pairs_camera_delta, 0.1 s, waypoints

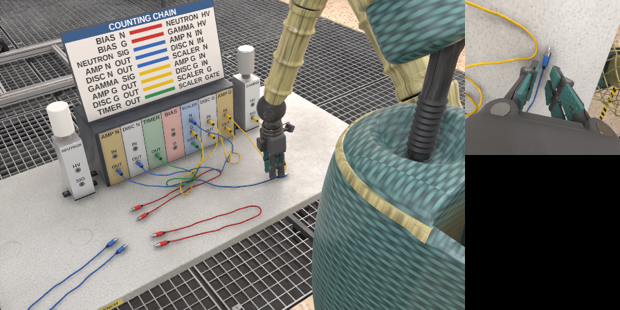R 136 44 1489, 10 79 61, 36 54 -76, 23. Camera 961, -3 -81 -59

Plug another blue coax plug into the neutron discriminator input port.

position x=+1 y=+17 z=+11 rotation rx=+0.0 ry=-0.6 rz=-0.3 grip=+1
